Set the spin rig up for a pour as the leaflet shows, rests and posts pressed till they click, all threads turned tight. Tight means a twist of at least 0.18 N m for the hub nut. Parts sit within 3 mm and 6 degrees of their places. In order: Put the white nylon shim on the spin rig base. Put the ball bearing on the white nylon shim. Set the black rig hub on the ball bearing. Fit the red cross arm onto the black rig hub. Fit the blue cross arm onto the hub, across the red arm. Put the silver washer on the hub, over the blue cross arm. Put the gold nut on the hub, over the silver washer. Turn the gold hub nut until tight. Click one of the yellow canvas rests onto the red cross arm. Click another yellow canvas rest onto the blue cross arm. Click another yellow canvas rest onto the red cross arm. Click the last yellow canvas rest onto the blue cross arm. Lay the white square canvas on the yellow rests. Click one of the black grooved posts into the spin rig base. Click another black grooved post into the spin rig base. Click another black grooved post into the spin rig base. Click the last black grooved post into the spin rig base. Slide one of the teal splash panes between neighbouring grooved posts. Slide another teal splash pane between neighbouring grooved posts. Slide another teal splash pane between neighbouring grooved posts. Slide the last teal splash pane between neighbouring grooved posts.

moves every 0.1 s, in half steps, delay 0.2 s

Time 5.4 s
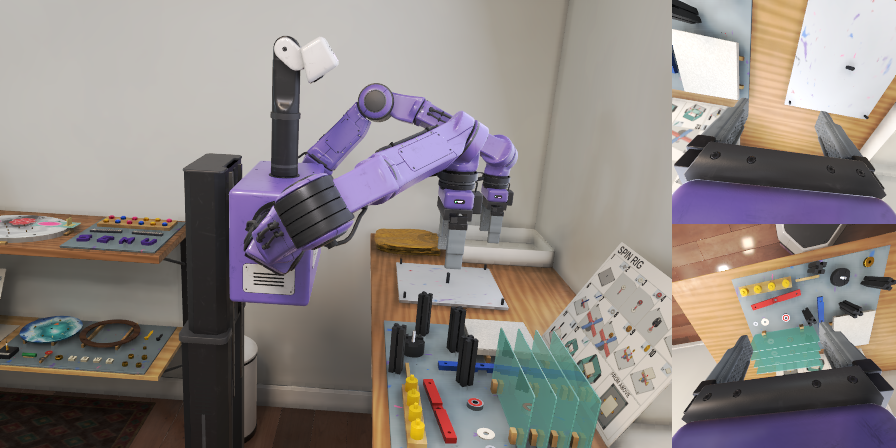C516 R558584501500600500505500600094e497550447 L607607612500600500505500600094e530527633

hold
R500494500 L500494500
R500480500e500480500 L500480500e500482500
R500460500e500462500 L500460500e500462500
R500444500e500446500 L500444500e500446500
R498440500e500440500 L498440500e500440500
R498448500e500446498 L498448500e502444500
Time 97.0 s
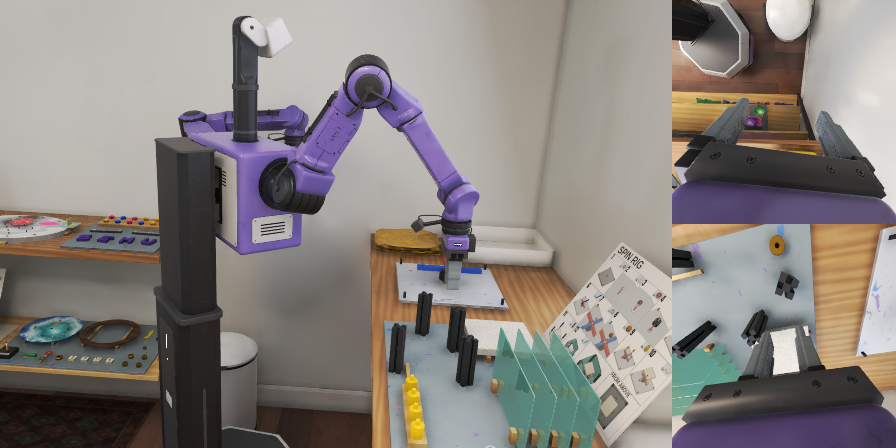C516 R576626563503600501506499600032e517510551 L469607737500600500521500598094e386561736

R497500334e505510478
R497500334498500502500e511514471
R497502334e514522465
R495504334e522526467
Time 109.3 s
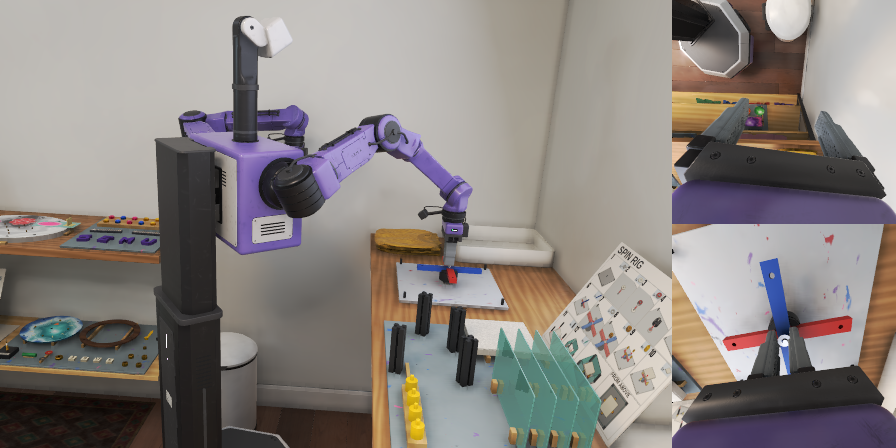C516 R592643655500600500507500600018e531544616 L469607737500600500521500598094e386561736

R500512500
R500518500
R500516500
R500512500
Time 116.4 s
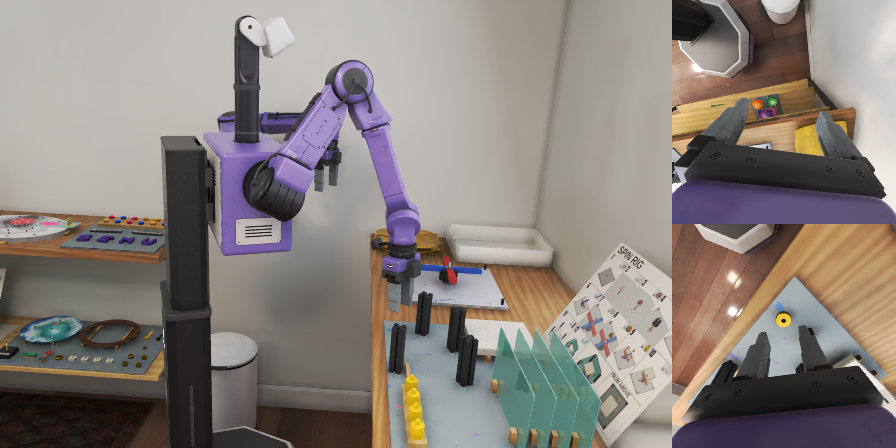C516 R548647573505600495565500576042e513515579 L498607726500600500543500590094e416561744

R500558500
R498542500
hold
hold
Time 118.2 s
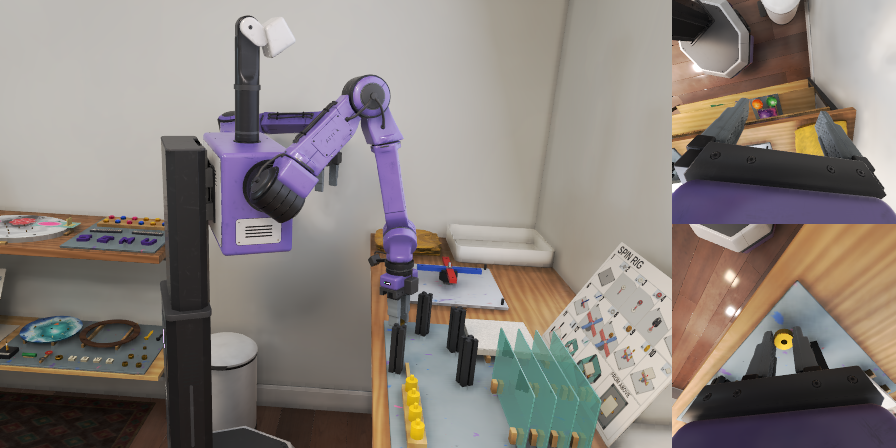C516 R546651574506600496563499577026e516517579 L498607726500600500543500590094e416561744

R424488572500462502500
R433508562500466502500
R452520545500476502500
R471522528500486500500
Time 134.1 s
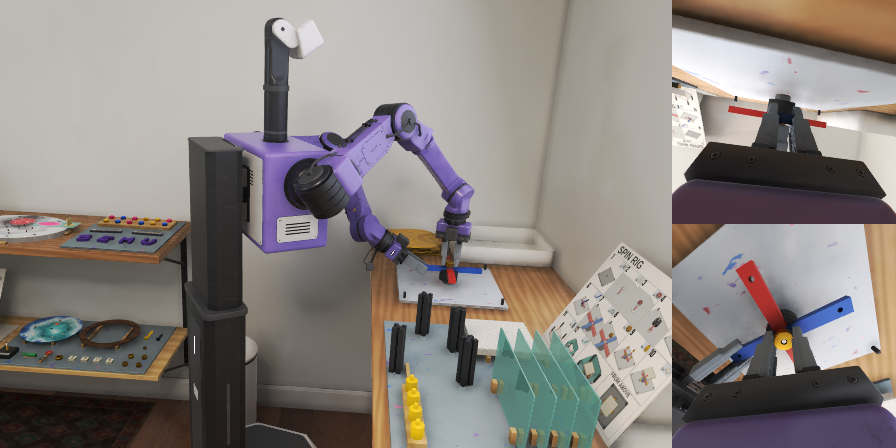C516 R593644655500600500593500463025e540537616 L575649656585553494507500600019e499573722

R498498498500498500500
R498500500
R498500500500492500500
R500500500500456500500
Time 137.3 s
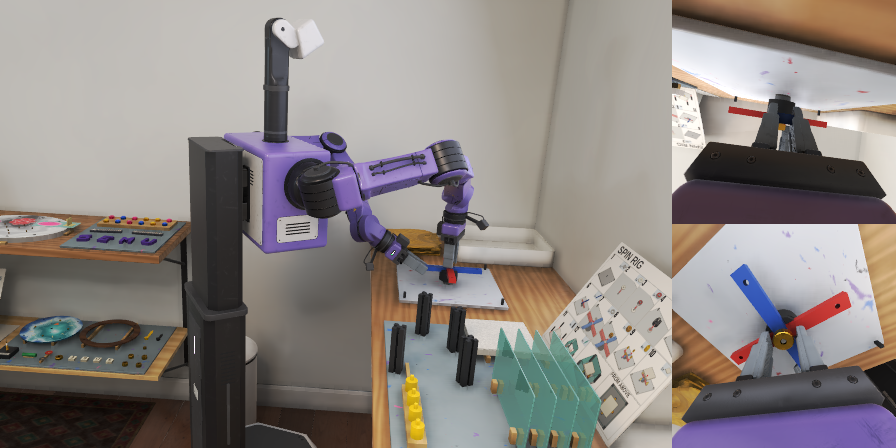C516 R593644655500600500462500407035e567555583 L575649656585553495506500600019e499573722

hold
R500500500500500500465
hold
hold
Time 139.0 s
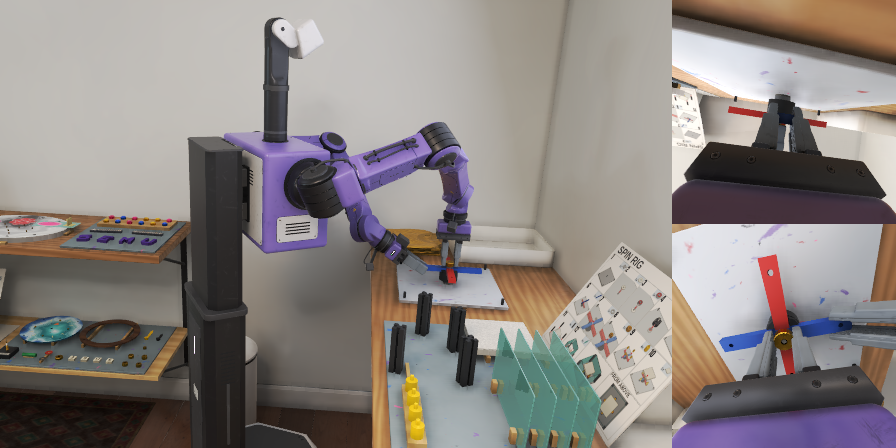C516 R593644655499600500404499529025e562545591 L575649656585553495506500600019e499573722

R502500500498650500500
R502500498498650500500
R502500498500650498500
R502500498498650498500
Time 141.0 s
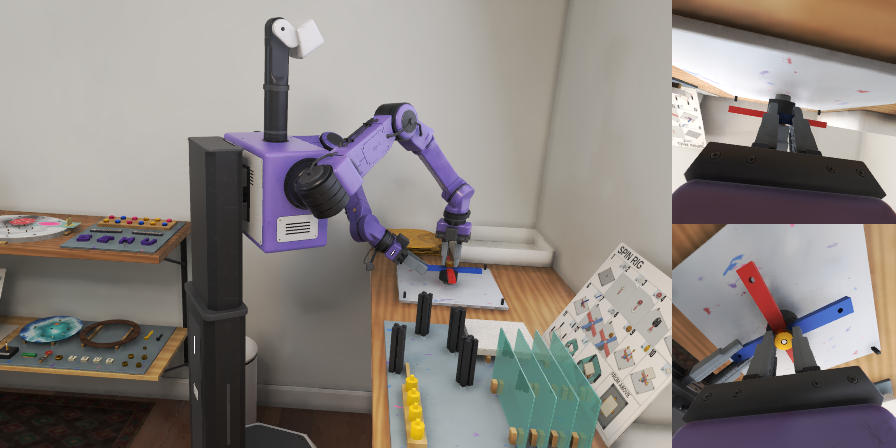C516 R593644655500600501593500463025e541536616 L575649656585553494507500600019e499573722

R498498496498498500510
hold
hold
hold
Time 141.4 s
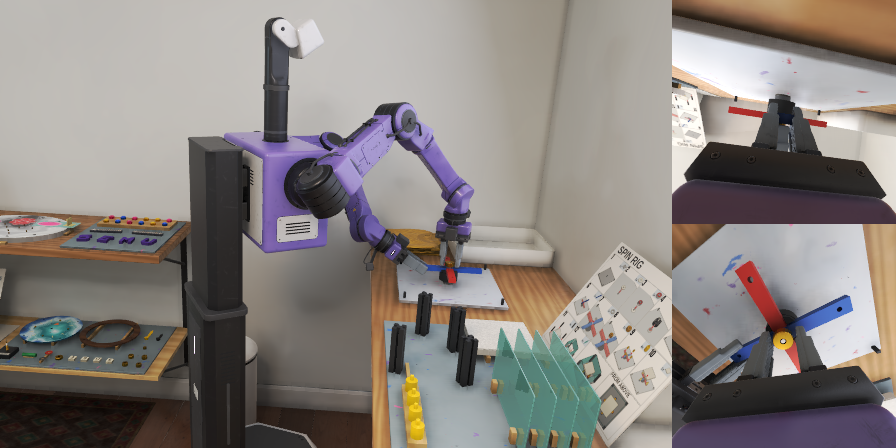C516 R593644655500600500593500463035e540536616 L575649656585553495506500600019e499573722

R500500500500492500500
R500500500500456500500
R500500500500414500500
R500500500500378500500
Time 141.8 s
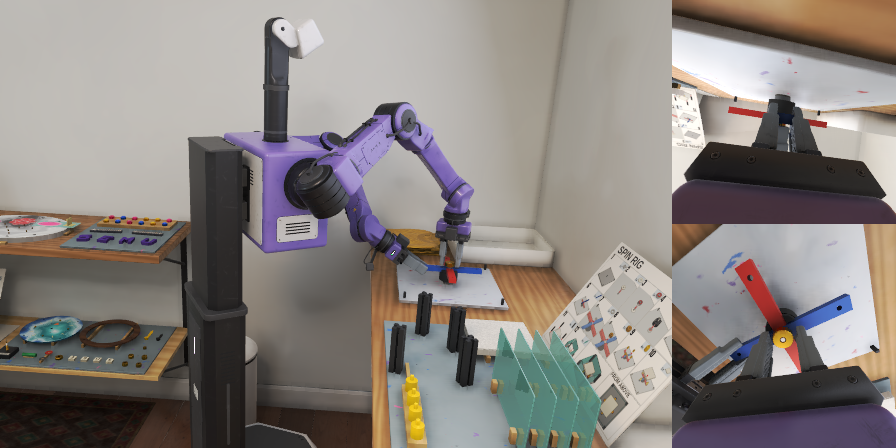C516 R593644655500600500594500465035e540536616 L575649656585553495506500600019e499573722

R500500500500358500500e536500460
R500500500500352500500
R500500500500350500500
R500500500500350500500
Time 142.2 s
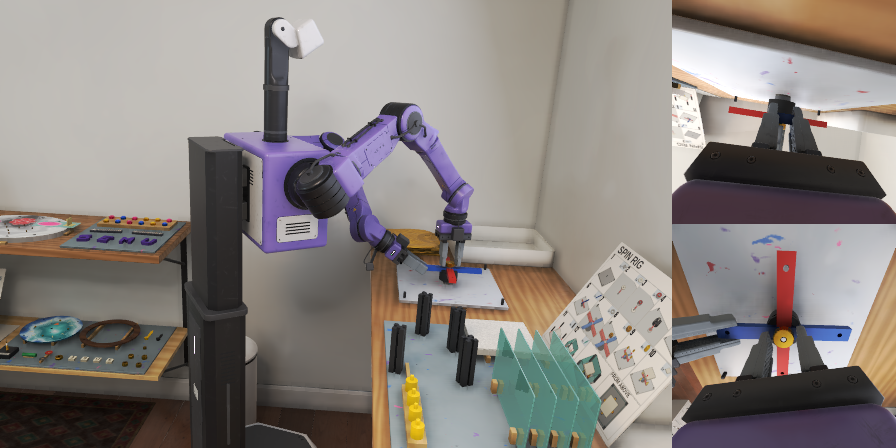C516 R593644655500600500597500524035e543536612 L575649656585553495506500600019e499573722

R500500500500350500500
R500500500500350500500e540512454
R500498500500350500500
R500498500500350500500
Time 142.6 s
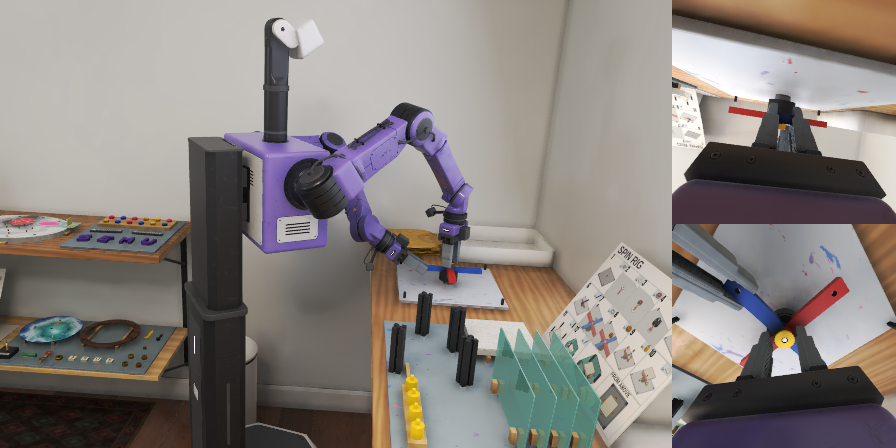C516 R593644655500600500552500585035e549536606 L575649656585553495506500600019e499573722

R500500500500350500500
R500500500500350500500
R500500500500350500500e534528456
R500500500500350500500
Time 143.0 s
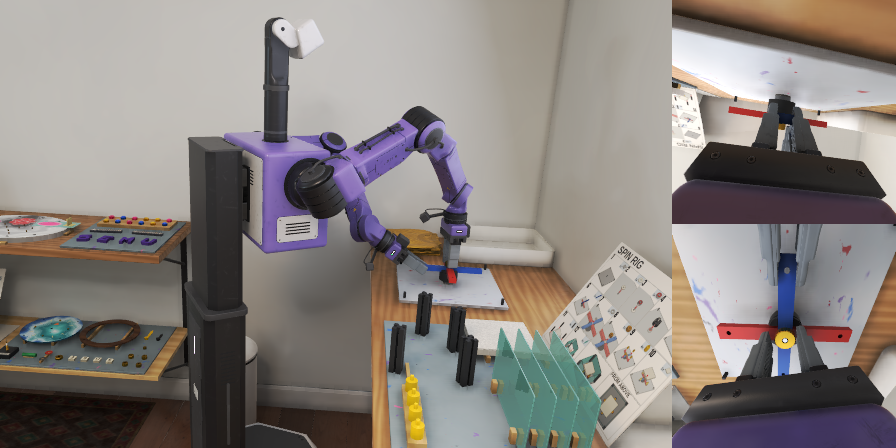C516 R593644655500600500467500594035e556539598 L575649656585553495506500600019e499573722

R500500500500350500500
R500500500500350500500
R500500500500350500500e528536462
R500500500500350500500
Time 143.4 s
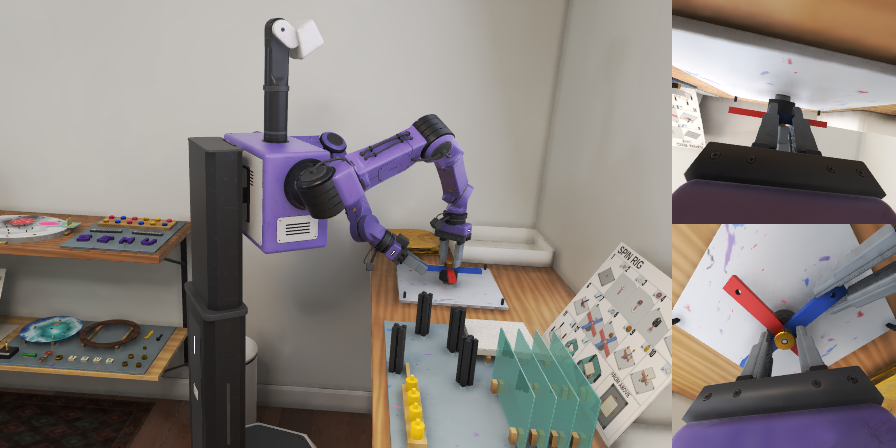C516 R593644655500600500410500543035e561544592 L575649656585553495506500600019e499573722

R500500500500350500500
R502498500500350500500e522538467
R500498500500350500500
R500500500500350500500
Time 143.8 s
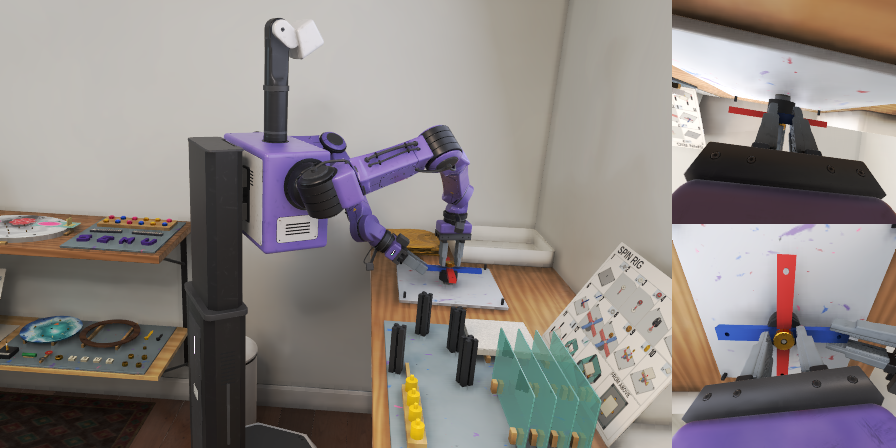C516 R593644655500600500403500476035e564548588 L575649656585553495506500600019e499573722

R500500500500358500500
R500500500500394500500e511530479
hold
hold
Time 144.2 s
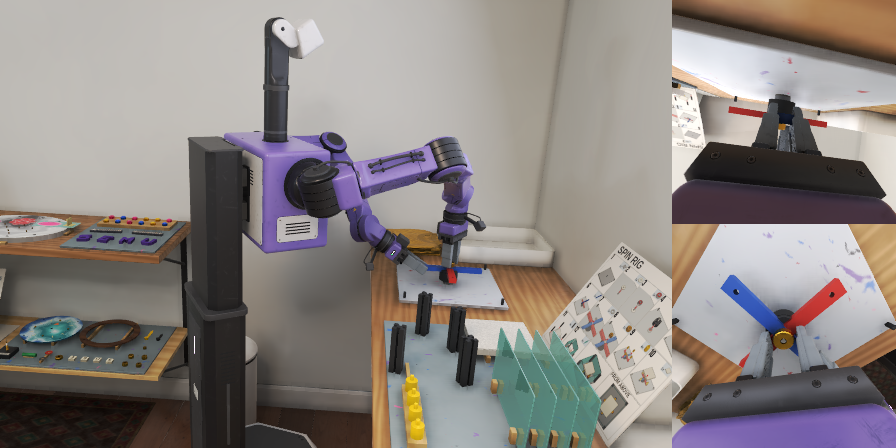C516 R593644655500600499447499415035e566553584 L575649656585553495506500600019e499573722

hold
hold
hold
R500500500500500500465
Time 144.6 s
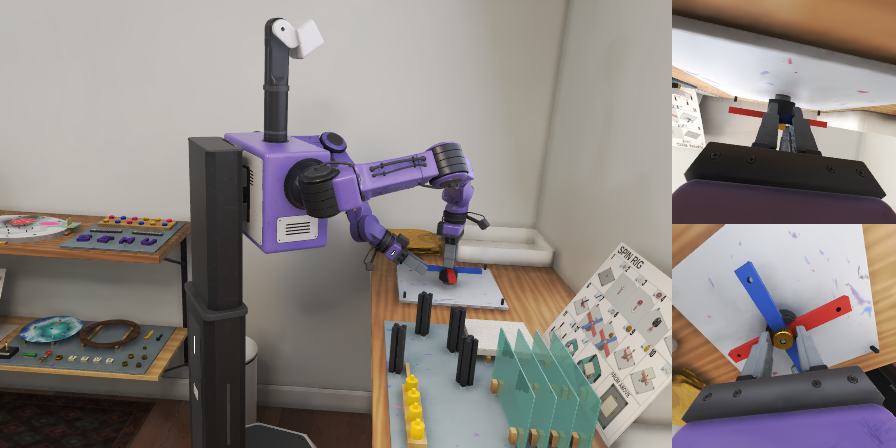C516 R593644655500600500464499407035e567556582 L575649656585553495506500600019e499573722

hold
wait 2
R500500498500506500500
R500500498500542500500
R500500498500586500500
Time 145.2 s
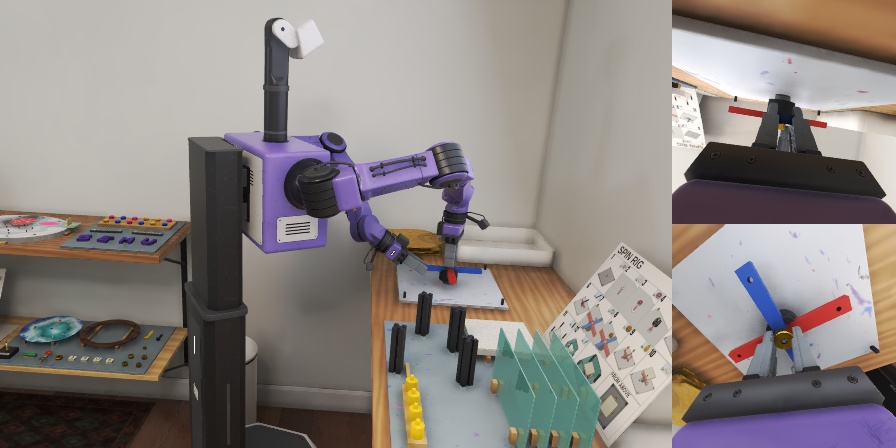C516 R593644655500600500464500407025e567556582 L575649656585553495506500600019e499573722

R500500500500622500500
R500500500500642500500e485466525
R500500500500648500500
R500500500500650500500
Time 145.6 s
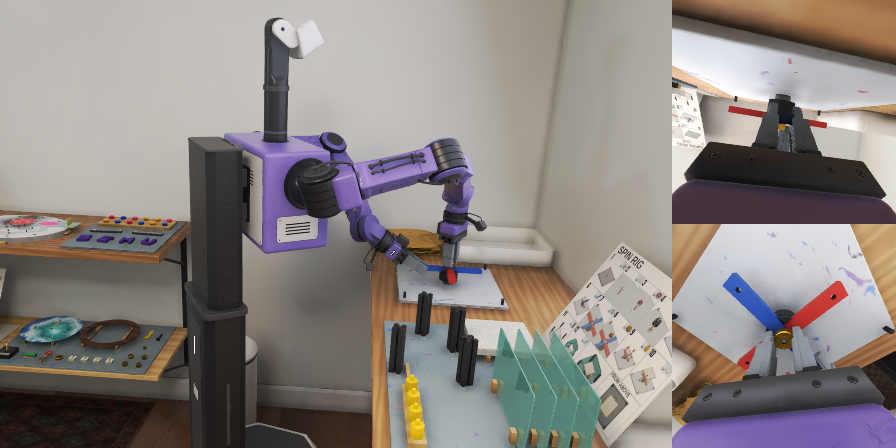C516 R593644655500600500436500423025e566553584 L575649656585553495506500600019e499573722

R500500500498650500500
R500500500498650498500e476464535
R502500500498650498500
R502500498498650498500
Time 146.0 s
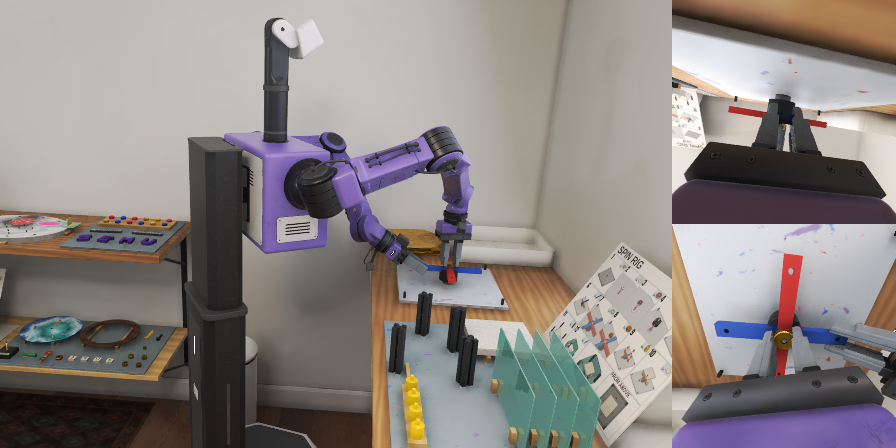C516 R593644655499600500401499490025e564548588 L575649656585553495506500600019e499573722

R502500498500650500500
R502500498500652500500
R502500498498652500500e468474542
R502500498498650498500
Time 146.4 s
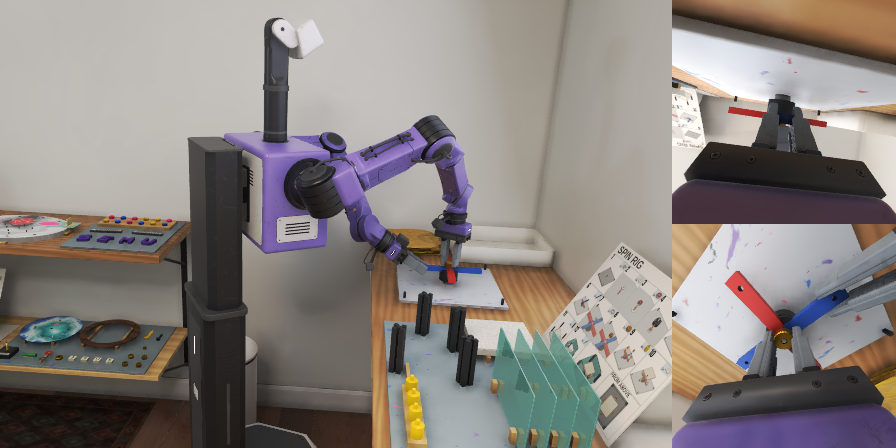C516 R593644655499600500429499570025e558541595 L575649656585553495506500600019e499573722

R502500498496650498500
R502500498498650498500
R502500498498650500500e466486544
R500500496498650500500
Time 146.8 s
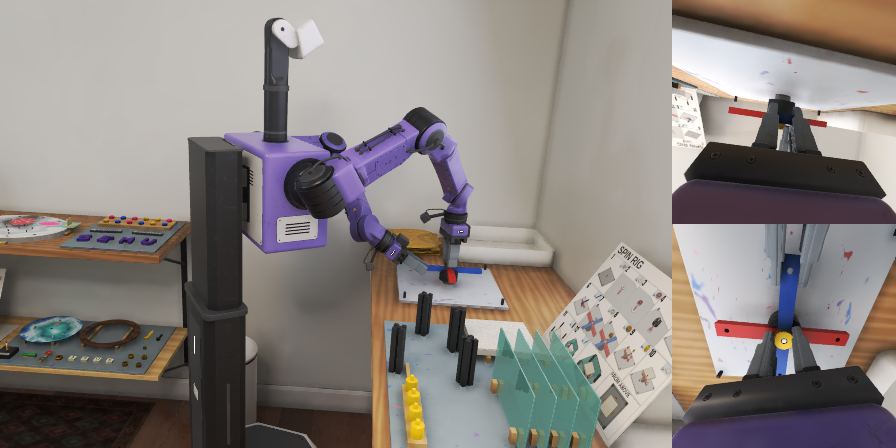C516 R593644655499600501490499599025e555539599 L575649656585553495506500600019e499573722

R500500496498650500500
R500500496498650500500
R500500496498650500500
R500500496498650500500e464500542
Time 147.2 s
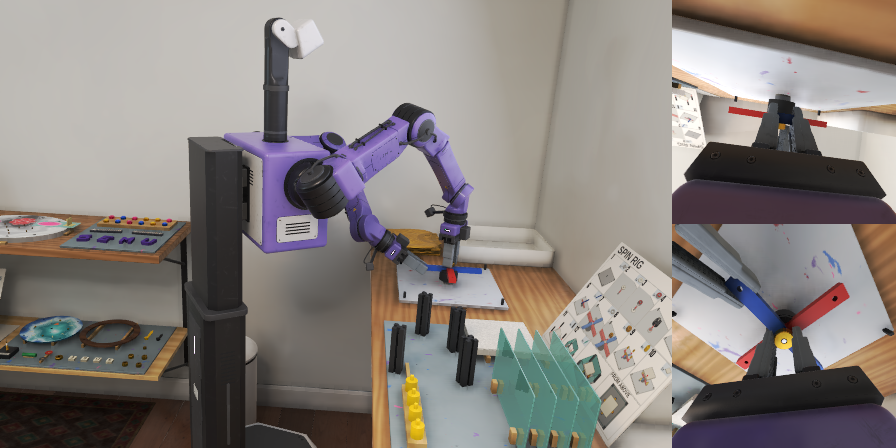C516 R593644655500600501570500571025e548536607 L575649656585553494507500600019e499573722

R500500496498650500500
R500500496498644500500
R500498498498606500500
R500498498498564500500
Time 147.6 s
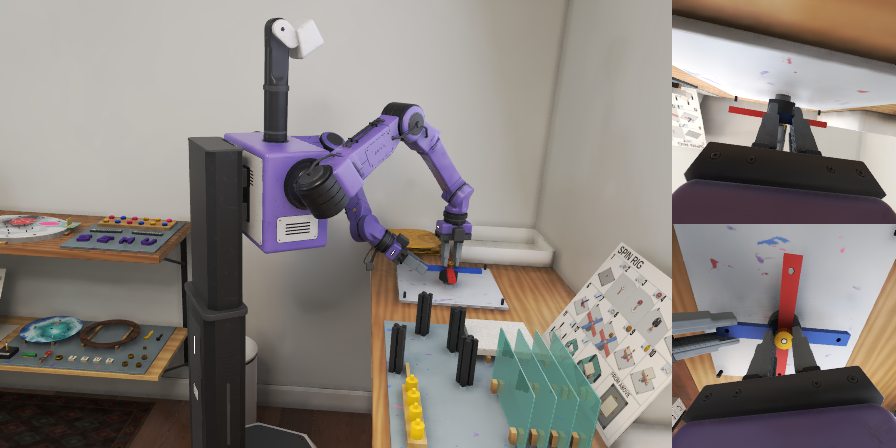C516 R593644655500600501600500501025e542536613 L575649656585553494507500600019e499573722

hold
hold
hold
hold
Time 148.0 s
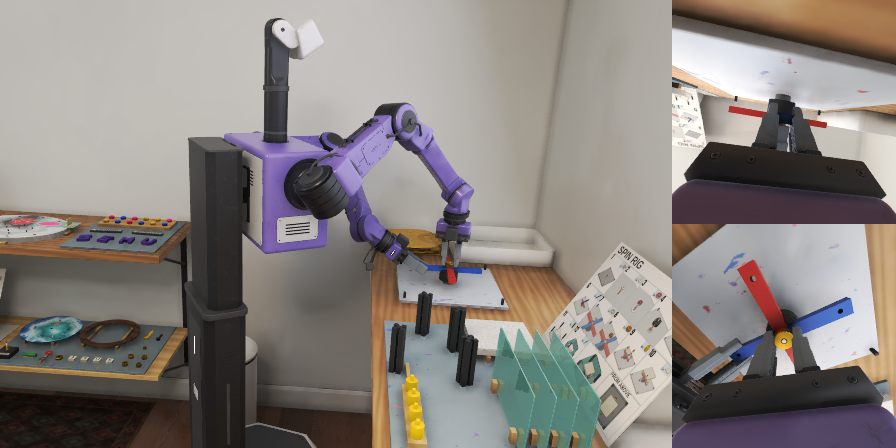C516 R593644655500600501593500464025e540536616 L575649656585553494507500600019e499573722

R500498496498498500510
hold
hold
R498500500
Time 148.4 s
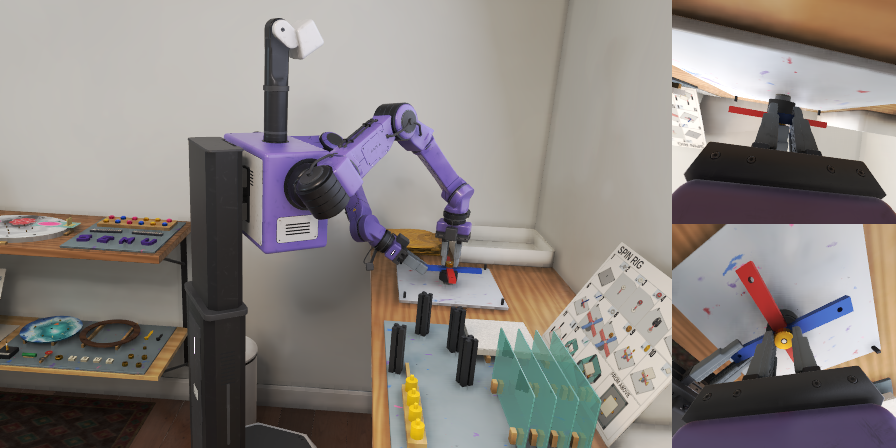C516 R593644655500600500593500463035e540536616 L575649656585553495506500600019e499573722

R498502502500492500500
R498502502500456500500
R498500500500414500500
R500500498500378500500
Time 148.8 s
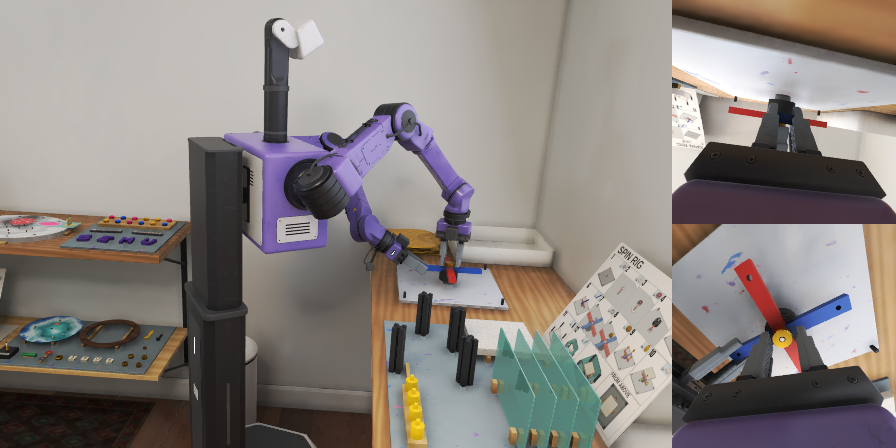C516 R593644655500600500594500465035e540536616 L575649656585553495506500600019e499573722

R500500500500360502500e538498458
R500500500500352500500
R500500500500350500500
R500500500500350500500
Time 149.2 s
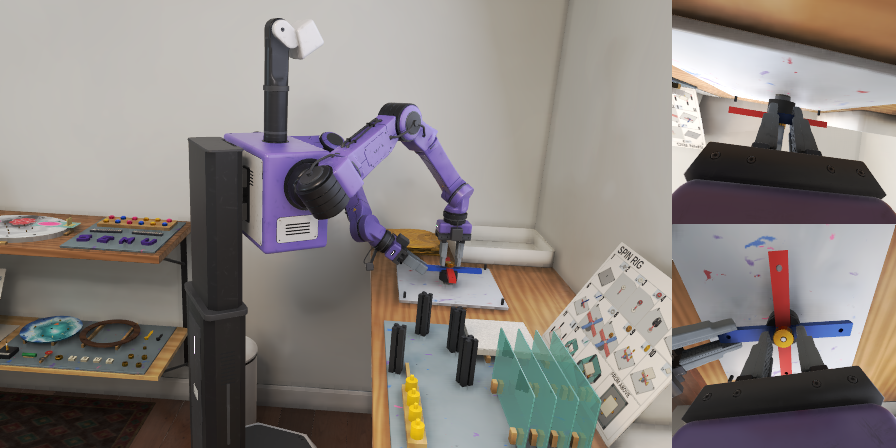C516 R593644654500600500597500524035e545536611 L575649656585553495506500600019e499573722

R500500500500350500500
R500498500500350500500
R500498500500350500500e540516452
R500500500500350502500
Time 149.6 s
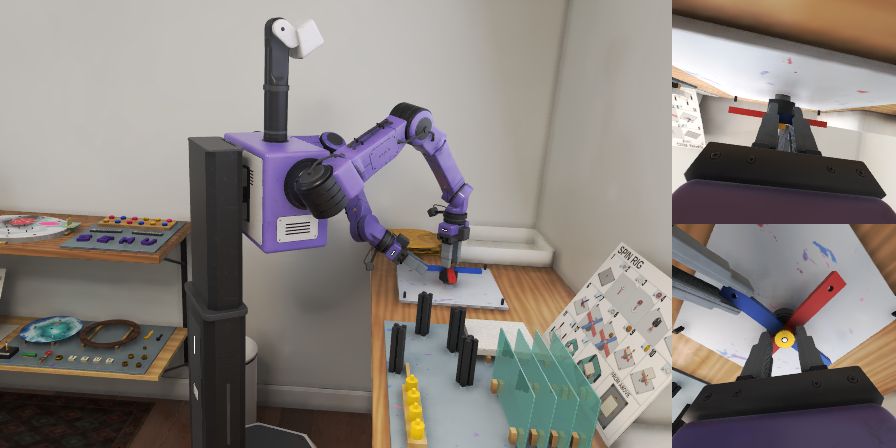C516 R593644655500600500552500586035e550537605 L575649656585553495506500600019e499573722

R500500500500350502500
R502498500500350500500
R500500500500350500500
R500500500500350500500
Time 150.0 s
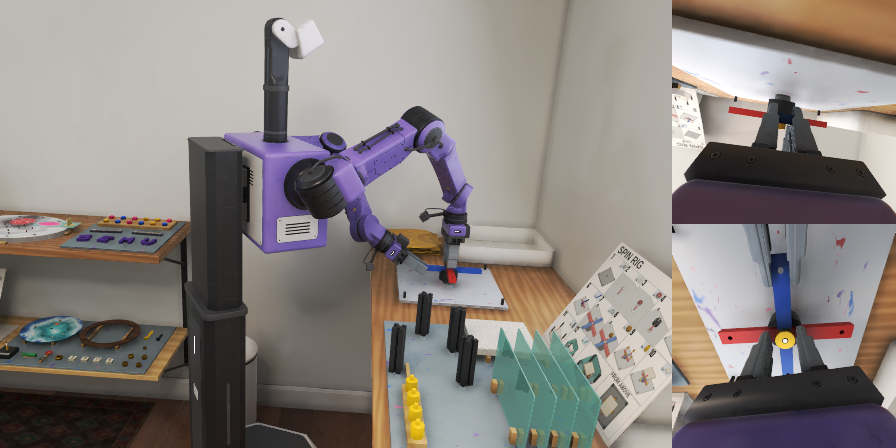C516 R593644655500600500476500597035e556540598 L575649656585553495506500600019e499573722

R500500500500350500500e532532458
R500500500500350500500
R500500500500350500500
R500500500500350500500
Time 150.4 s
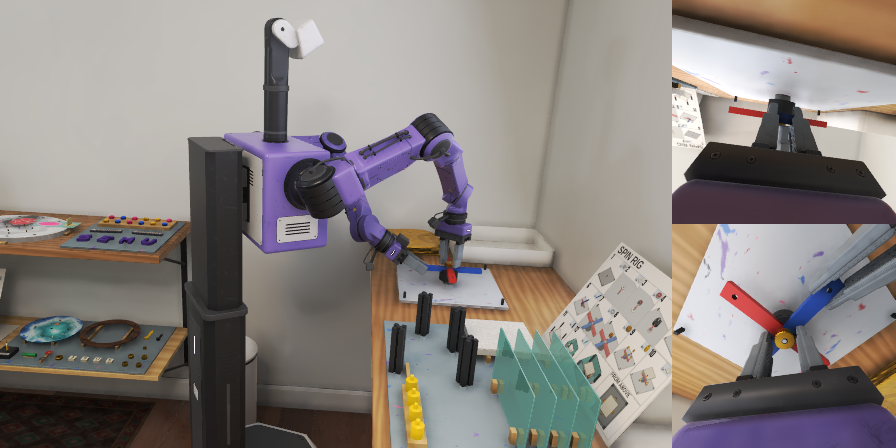C516 R593644655500600500420500560035e560543593 L575649656585553495506500600019e499573722

R500500500500350500500e524540465
R500498500500350500500
R500500500500352500500
R500500498500350500500
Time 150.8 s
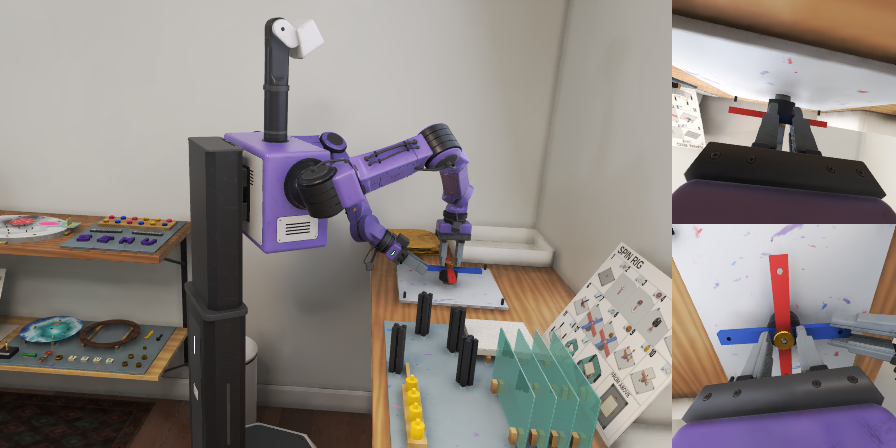C516 R593644655500600499401500485035e564548588 L575649656585553495506500600019e499573722

R500500500500358500500e515536473
R500498500500394500500
R500500500500436500500
hold
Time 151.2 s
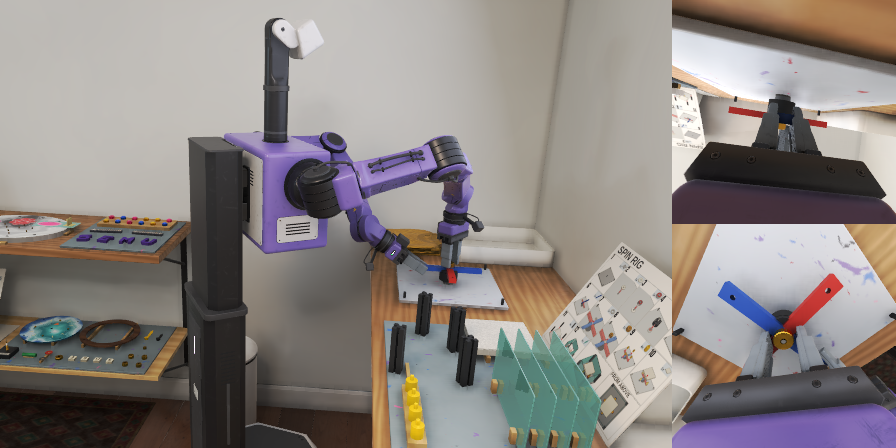C516 R593644655500600499447500415035e567555583 L575649656585553495506500600019e499573722

hold
hold
hold
R500500500500500500465
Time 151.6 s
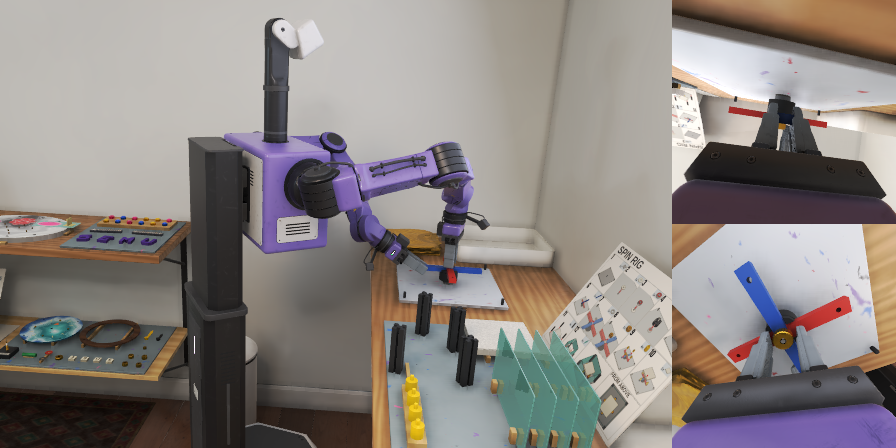C516 R593644655500600499464500407035e567556582 L575649656585553495506500600019e499573722

hold
hold
hold
R500500498500508500500
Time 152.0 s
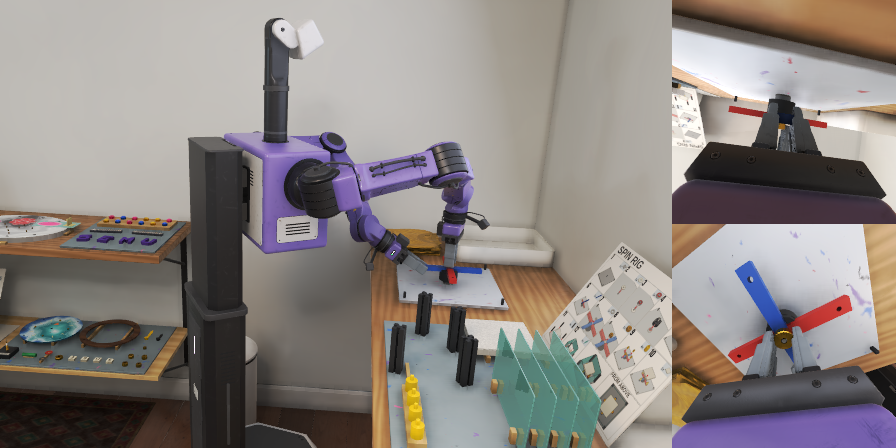C516 R593644655500600500464500407025e567556582 L575649656585553495506500600019e499573722

R500500498500544500500
R500500500500588500500
R500500500500622500500e489472519
R500500500500640500500
R500500500500646500500
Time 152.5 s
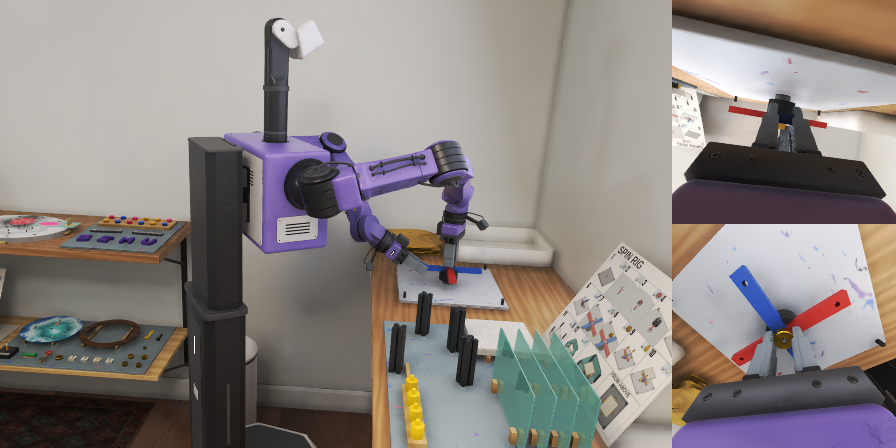C516 R593644655500600500443500418025e566553584 L575649656585553495506500600019e499573722

R500500500500650500500
R500500500500652500500e480464531
R500500500498652500500
R502500498498650500500
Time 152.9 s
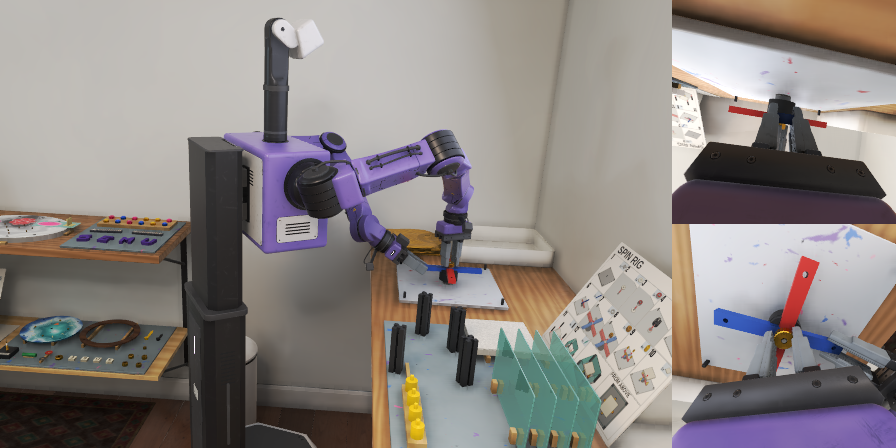C516 R593644655500600500402500480025e564548588 L575649656585553495506500600019e499573722

R502500498498650500500
R502500498498650498500e472470540
R502498498498650498500
R502498498498650498500
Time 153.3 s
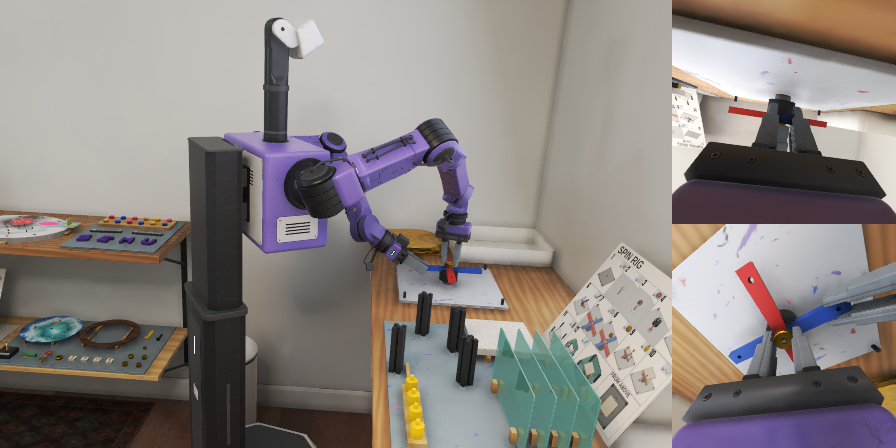C516 R593644655499600500417499555025e560543593 L575649656585553495506500600019e499573722

R502498498498650498500
R502498498498650498500
R500498498498650498500e464480544
R500498498498650498500
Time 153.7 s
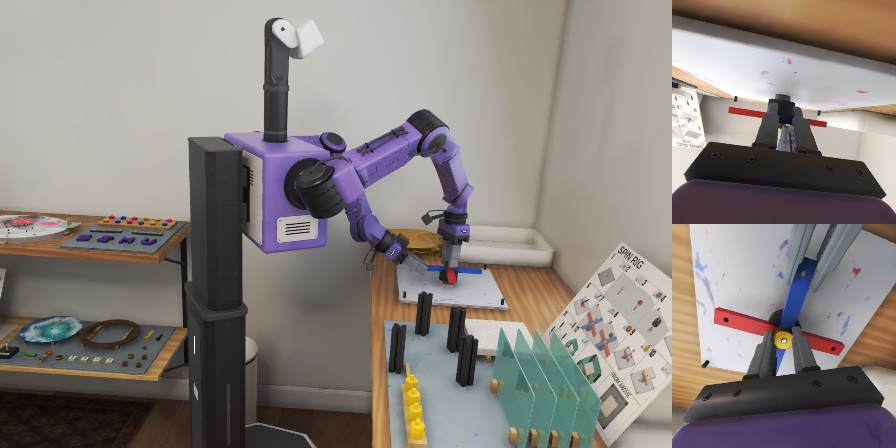C516 R593644655499600501480499598025e555539599 L575649656585553494506500600019e499573722

R500498496498650500500
R500498496498650500500
R500498496498652500500
R500498496498650500500
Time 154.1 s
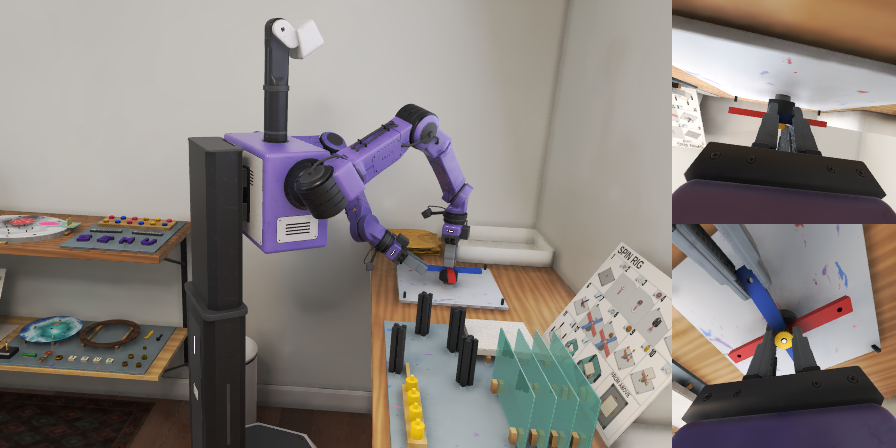C516 R593644655500600501555499584025e550537605 L575649656585553494507500600019e499573722

R500498496498650500500
R500498498498650500500e466502540
R500498498498644500500
R500498498498606500500
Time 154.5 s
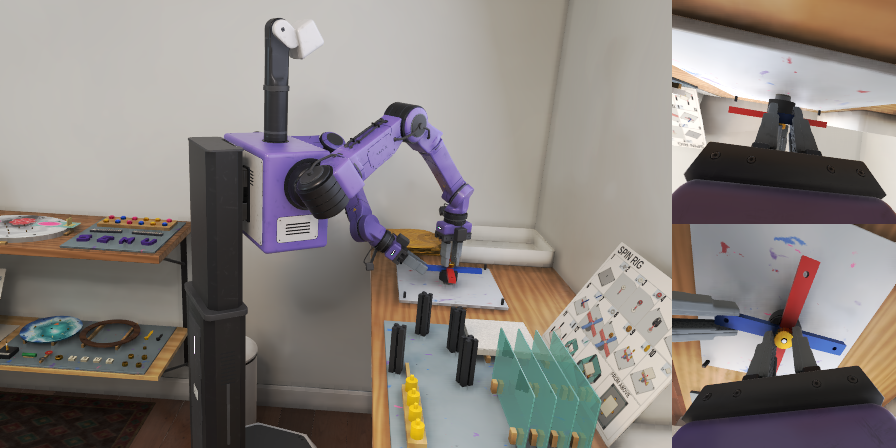C516 R593644655500600501598500520025e544536612 L575649656585553494507500600019e499573722

R500498498498564500500
hold
hold
hold
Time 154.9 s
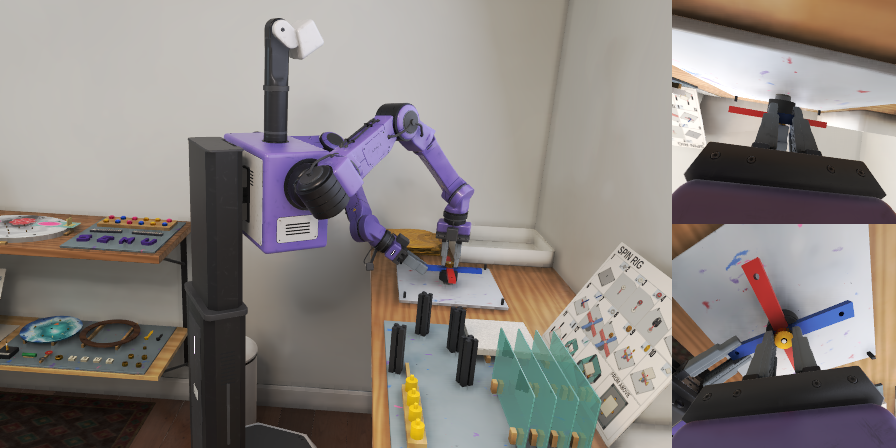C516 R593644655500600501595500468025e541536615 L575649656585553494507500600019e499573722

hold
R500498498498500500510
hold
hold
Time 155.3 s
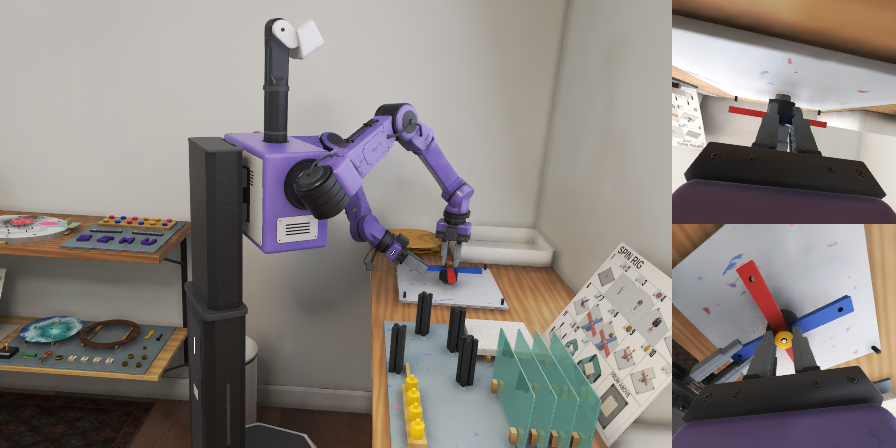C516 R593644655500600500593500463025e541537615 L575649656585553494507500600019e499573722

R498500500500498500500
R498500500500492500500
R498500500500456500500
R500500498500414500500
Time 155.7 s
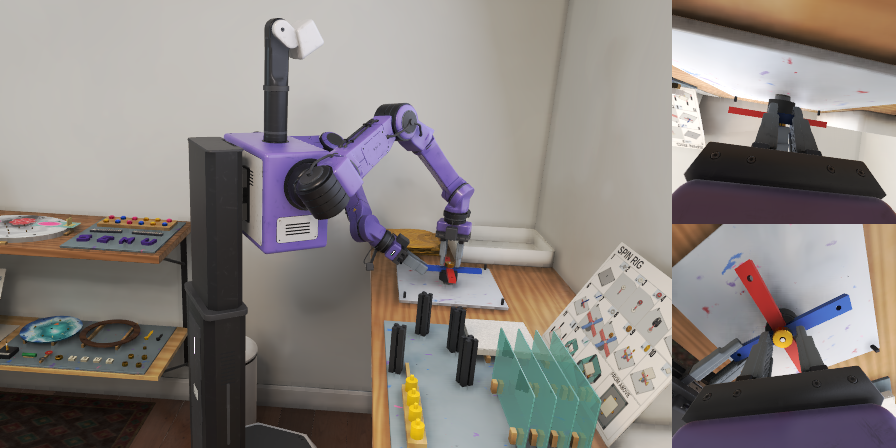C516 R593644655500600500593500464035e541537615 L575649656585553495506500600019e499573722

R500500498500376500500
R500500500500358500500
R500500500500352500500
R500500500500350502500e540502454
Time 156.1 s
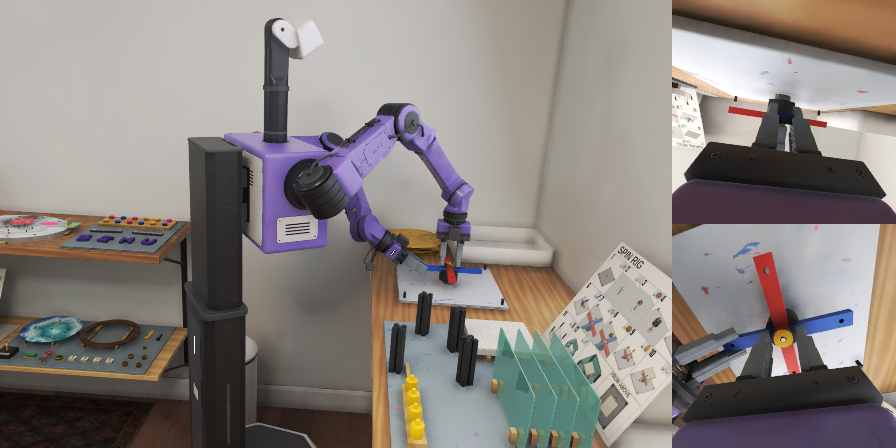C516 R593644655500600500600500495035e542536613 L575649656585553495506500600019e499573722

R500500500500350502500
R500500500500350502500
R500500500502350500500
R500500500502350500500
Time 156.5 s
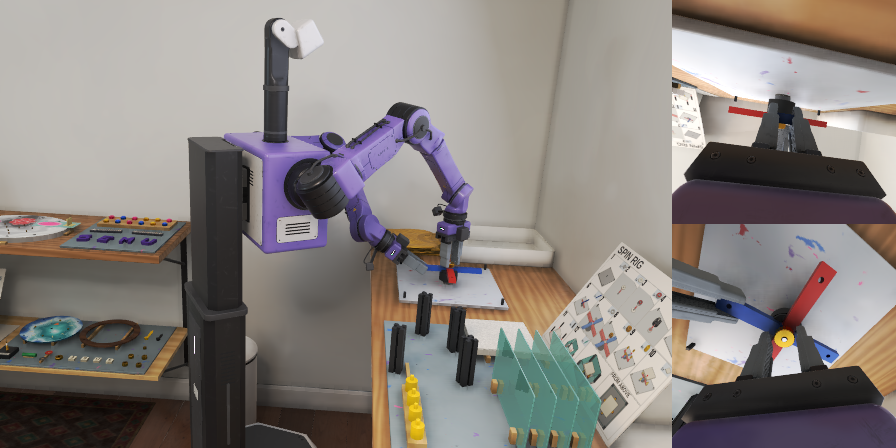C516 R593644655500600499567501574035e550537606 L575649656585553495506500600019e499573722

R498500500500350500500e538518452
R500498500500350500500
R500498500500350500500
R502500500500350500500
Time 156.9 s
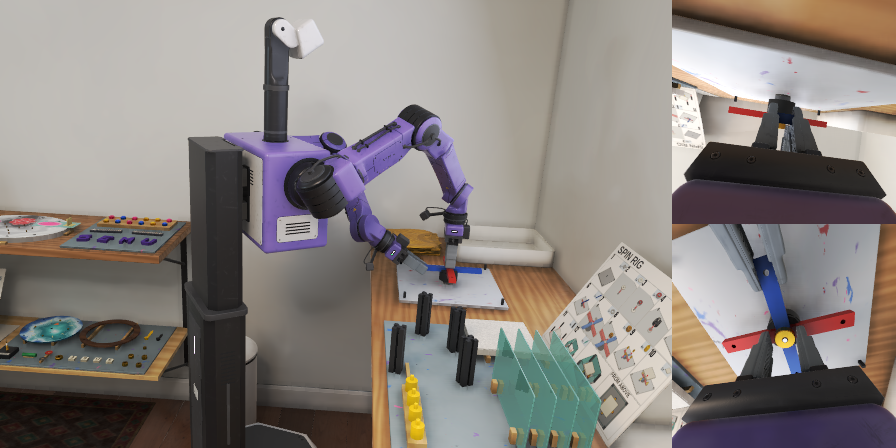C516 R593644655500600500505500600035e554538601 L575649656585553495506500600019e499573722

R500500500500350500500
R500500500500350500500e530532460
R500498500500352500500
R500500500500352500500
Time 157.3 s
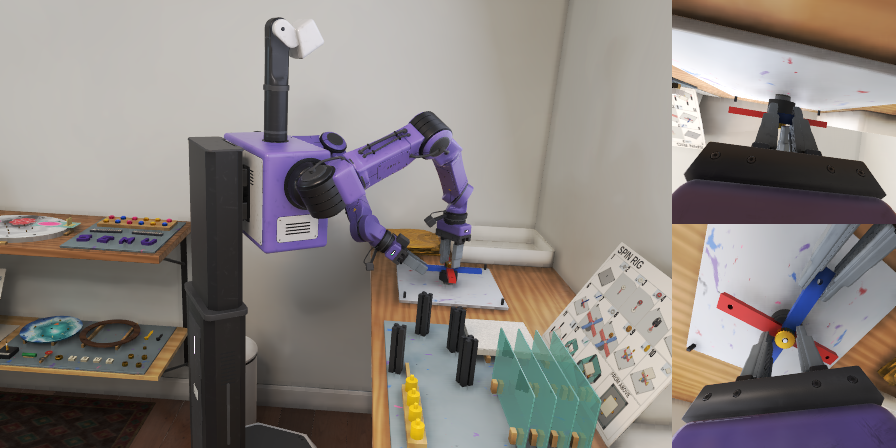C516 R593644655500600500426500567035e560543593 L575649656585553495506500600019e499573722

R502500500500350500500
R500500500500350500500e524540465
R500500500500350500500
R500500500500350500500
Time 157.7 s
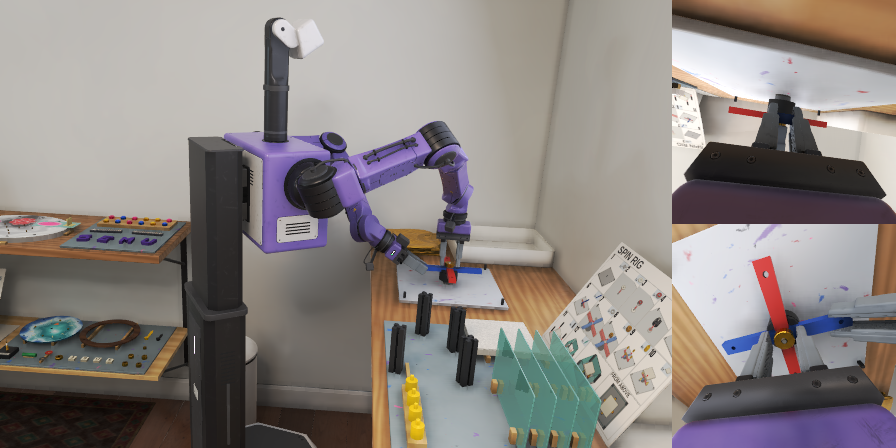C516 R593644655500600500400500506035e563546589 L575649656585553495506500600019e499573722

R500500500500350500500
R500500500500358500500e515536475
R500498500500394500500
R500500500500436500500
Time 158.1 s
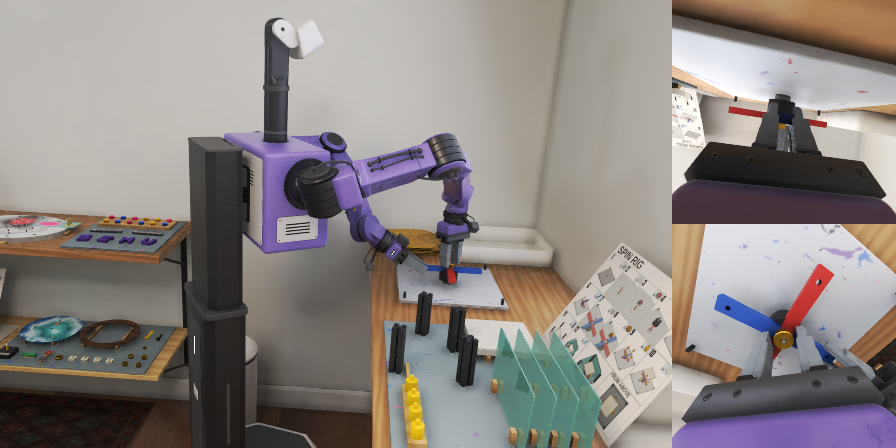C516 R593644654500600499425500433035e566552584 L575649656585553495506500600019e499573722

R500500500
hold
hold
hold
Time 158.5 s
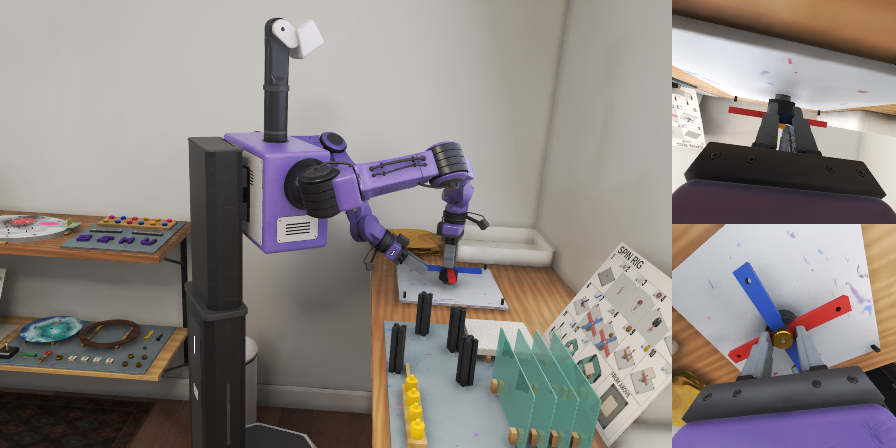C516 R593644655500600499463499407035e567556582 L575649656585553495506500600019e499573722

R500500500500500500465
hold
hold
hold
